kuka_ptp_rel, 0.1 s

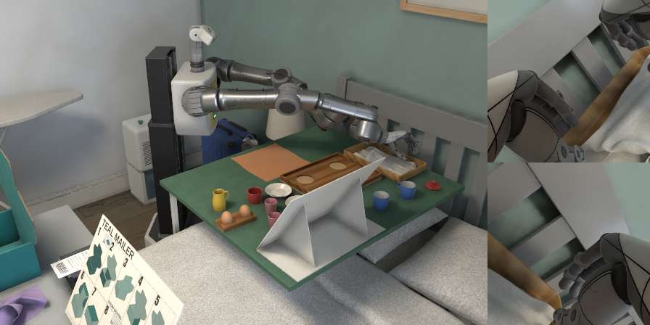R joints 97 31 -140 29 -146 -13 -84, 979 -293 71, 57 -9 -82, 75 45 48, 24, tips 15 31 134, 25 71 136, 6 71 135, -11 71 131. L joints 99 -1 -105 42 54 -63 98, 854 -149 66, 35 8 -93, -91 -22 -36, 24, tips 15 -31 134, 25 -70 136, 7 -71 135, -11 -71 132. Torso joints 553. Base. Camera 449 -2114 978, -8 88 -47, 100 8 -1

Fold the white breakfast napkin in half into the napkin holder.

R: PTP_REL {A1 1.15, A2 1.05, A3 -0.42, A4 1.33, A5 0.30, A6 -0.62, A7 0.73}
R: GRIP(24.0)
L: PTP_REL {A1 0.56, A2 0.77, A3 0.26, A4 1.90, A5 -0.63, A6 -1.03, A7 0.92}
L: GRIP(23.8)
